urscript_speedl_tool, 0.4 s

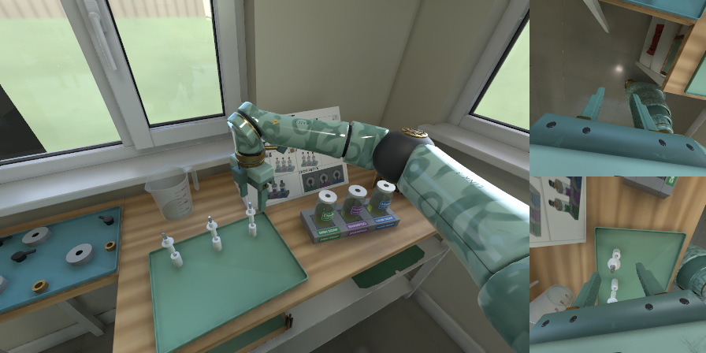R -32 398 428, 0 100 0, 68 0 -73, 63. L -495 325 34, -1 100 0, 91 1 40, 46. Base. Head -24 37. Camera 551, 0 60 80, 100 0 0

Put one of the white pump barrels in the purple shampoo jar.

speedl(in_tool([-0.008, -0.006, -0.001, -0.01, 0.00, 0.03]), a=5) # right
rq_move(110) # right
speedl(in_tool([0.000, 0.000, 0.000, 0.00, 0.00, 0.00]), a=5) # left
rq_move(149) # left
set_base([0.000, 0.000, 0.000])
set_head([0.00, 0.00])
